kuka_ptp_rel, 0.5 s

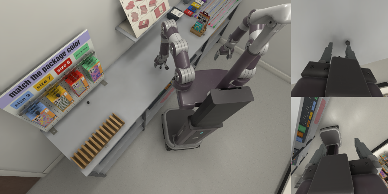R joints 8 19 34 116 0 11 -7, 345 -228 215, 0 0 -100, 0 -100 0, 94. L joints 12 59 17 110 6 -21 -2, 413 275 78, 25 9 -97, 29 -96 -2, 44. Torso joints 823. Base. Camera -502 507 1435, 41 -6 -91, -10 -99 2

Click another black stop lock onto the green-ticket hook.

R: PTP_REL {A1 0.05, A2 -0.03, A3 0.02, A4 0.05, A5 0.06, A6 -0.05, A7 -0.11}
L: PTP_REL {A1 -4.87, A2 5.88, A3 -1.77, A4 -7.16, A5 2.89, A6 6.85, A7 1.00}
